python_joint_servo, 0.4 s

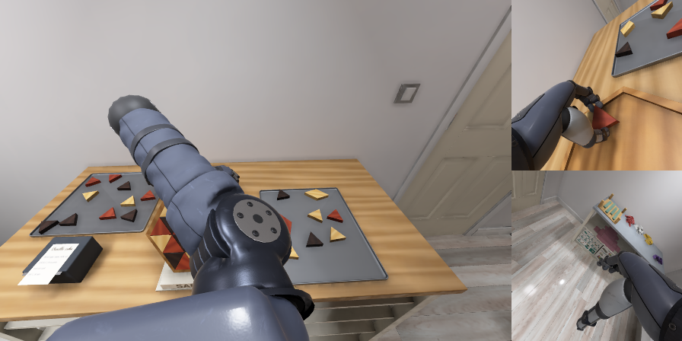R joints 97 38 -56 89 -114 103 -139, 598 -217 421, 0 0 -100, 100 0 0, 96, tips 15 -12 123, 21 106 124, 4 106 125, -13 107 122, -28 104 102. L joints 64 127 -133 82 43 39 47, 67 717 37, 21 8 -97, -92 -33 -23, 37, tips 16 -20 124, 24 -71 126, 6 -72 125, -10 -41 60, -22 -40 54. Torso joints 719. Base. Head 80 37. Camera 66 85 605, 14 78 -60, 98 -18 0
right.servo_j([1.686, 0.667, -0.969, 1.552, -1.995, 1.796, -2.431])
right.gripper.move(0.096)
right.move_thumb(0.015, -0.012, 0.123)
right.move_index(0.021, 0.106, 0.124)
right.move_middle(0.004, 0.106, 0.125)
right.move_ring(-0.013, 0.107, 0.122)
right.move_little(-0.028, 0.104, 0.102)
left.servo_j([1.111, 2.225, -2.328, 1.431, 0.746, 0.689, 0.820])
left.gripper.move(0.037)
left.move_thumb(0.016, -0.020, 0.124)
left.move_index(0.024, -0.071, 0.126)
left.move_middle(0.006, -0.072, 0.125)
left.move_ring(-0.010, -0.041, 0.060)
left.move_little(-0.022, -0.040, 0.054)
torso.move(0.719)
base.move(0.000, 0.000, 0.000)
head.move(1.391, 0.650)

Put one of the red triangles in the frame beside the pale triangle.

right.servo_j([1.686, 0.669, -0.968, 1.552, -1.994, 1.795, -2.432])
left.servo_j([1.057, 2.241, -2.277, 1.463, 0.744, 0.682, 0.842])
left.gripper.move(0.050)
left.move_thumb(0.016, -0.011, 0.124)
left.move_index(0.024, -0.082, 0.126)
left.move_middle(0.005, -0.082, 0.125)
left.move_ring(-0.010, -0.041, 0.062)
left.move_little(-0.022, -0.041, 0.056)
head.move(1.390, 0.649)
